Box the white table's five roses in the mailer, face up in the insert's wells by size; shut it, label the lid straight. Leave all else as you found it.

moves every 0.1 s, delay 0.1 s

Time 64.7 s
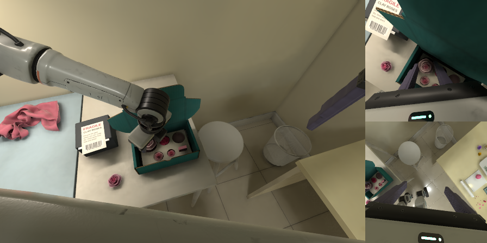C555 R576564284507599512585500447128e632526244 L468633317477596515556500583051e416535309 E507555

L500502500
hold
hold
hold
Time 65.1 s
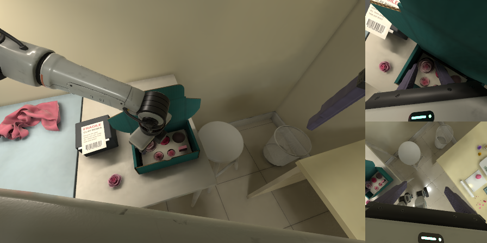C555 R576564284507599512585500447128e632526244 L468634317477596515556500583057e416535309 E507555

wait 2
L500487500
L500473497500499500500
L500470484500496500500
L499476468500493500500
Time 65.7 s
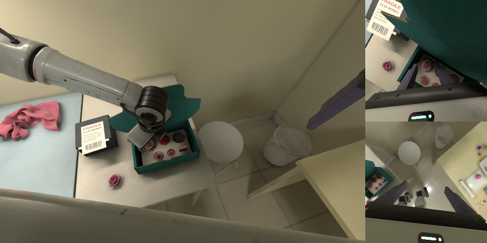C555 R576564284507599512585500447128e632526244 L468628317477596515556500583057e415532309 E507555

L495483456500491500500e501493499
L488489451500489501500e499494500
L474494460500489501500
L461500472499489500500
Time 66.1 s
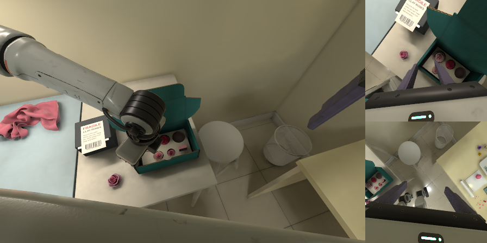C555 R576565285507599512585500447128e632526244 L464619297475596513543499590057e412528307 E507555

L453509479499489500500
L454515482499489500500
L468521486499492501500
L484523491500495501500
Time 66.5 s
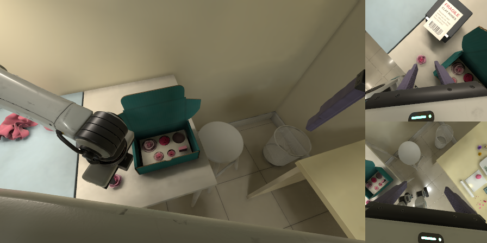C555 R576565284507599512585500447128e633526243 L445624288474596507527500596057e394533298 E507555

L494515497
L498505499
hold
hold
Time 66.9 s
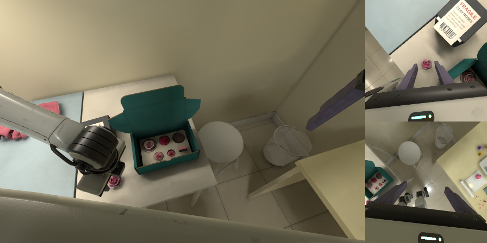C555 R576565284507599512585500447128e633526243 L443630286473596507524500597057e393535298 E507555

L499513501
L498525502
L499525501
L500518500e499517498
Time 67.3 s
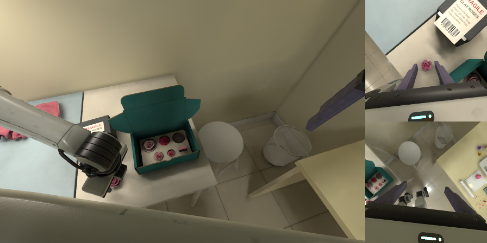C555 R576565284507599512585500447128e633526243 L442636287473596507524500597057e394538298 E507555

L500509500e496513496
hold
L500500500
L500501499500500500486
